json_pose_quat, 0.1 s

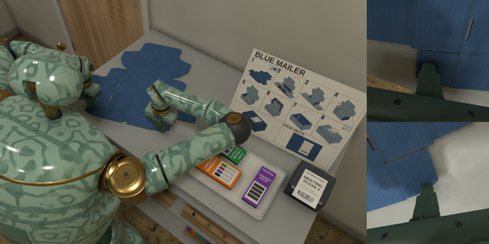R 451 -137 795, 1 1 -100, 10 -99 0, 0. L 413 184 795, -1 -1 -100, 11 -99 0, 0. Base. Camera -92 -504 1701, 54 28 -80, 48 -88 2
{"right": {"position": [0.451, -0.137, 0.795], "rotation": [0.003, -0.999, -0.052, -0.005], "gripper": 0.000}, "left": {"position": [0.413, 0.184, 0.795], "rotation": [0.003, 0.999, 0.053, -0.004], "gripper": 0.000}, "base": [0.000, 0.000, 0.000]}

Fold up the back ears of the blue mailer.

{"right": {"position": [0.426, -0.143, 0.793], "rotation": [0.004, -1.000, 0.005, -0.001]}, "left": {"position": [0.428, 0.179, 0.793], "rotation": [0.004, 1.000, -0.008, 0.000]}}
